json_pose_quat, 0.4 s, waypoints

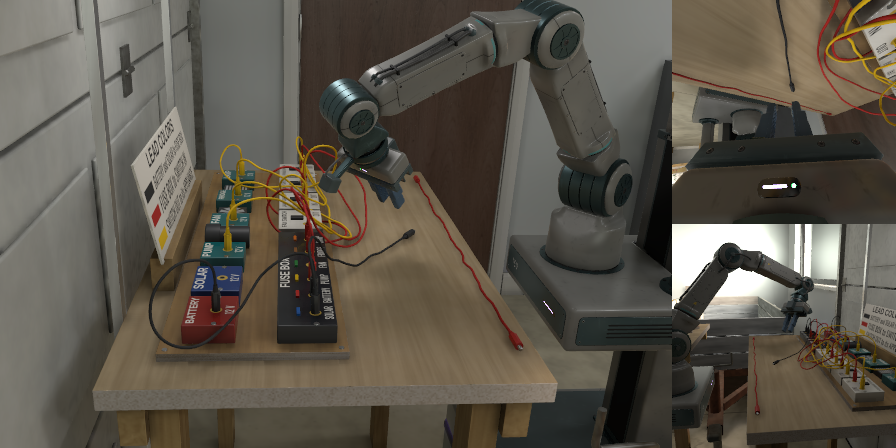R 488 143 895, -39 -49 -78, 70 -71 10, 22. Base. Camera 672 1223 1266, -8 -93 -36, -100 7 3
{"arm": {"position": [0.488, 0.143, 0.895], "rotation": [0.169, 0.878, 0.341, -0.290], "gripper": 0.022}, "base": [0.000, 0.000, 0.000]}

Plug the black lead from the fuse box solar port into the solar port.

{"arm": {"position": [0.448, 0.065, 0.821], "rotation": [0.200, 0.792, 0.400, -0.415]}}
